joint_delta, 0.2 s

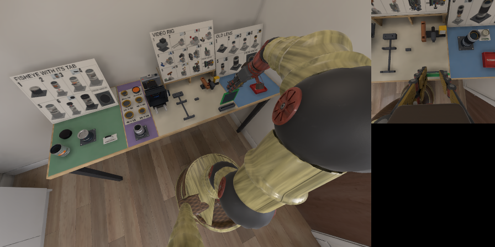R joints 41 -17 28 104 18 52 -53, 438 -265 197, 34 2 -94, 5 -100 0, 35. Torso joints 40. Base. Camera 35 167 714, 46 -16 -87, -33 -94 0

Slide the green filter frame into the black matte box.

R460486473490481539560465 B500500500
